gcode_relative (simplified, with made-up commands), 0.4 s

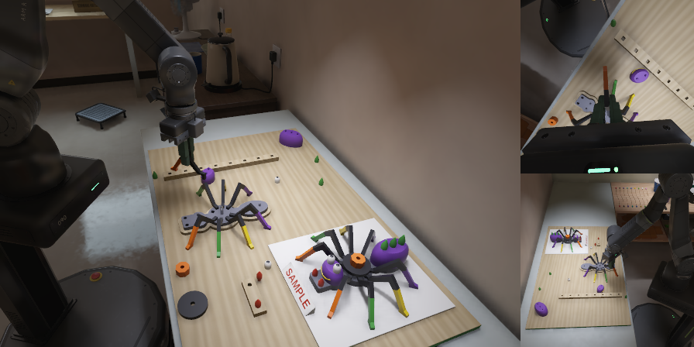R 409 115 942, -1 1 -100, 27 96 1, 7. Base. Camera 708 -548 1399, -14 81 -57, 98 19 2

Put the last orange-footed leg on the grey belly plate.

G91 G1 X26.3 Y-43.5 Z-42.0 A-0.6 B-0.4 C9.1 S0.0
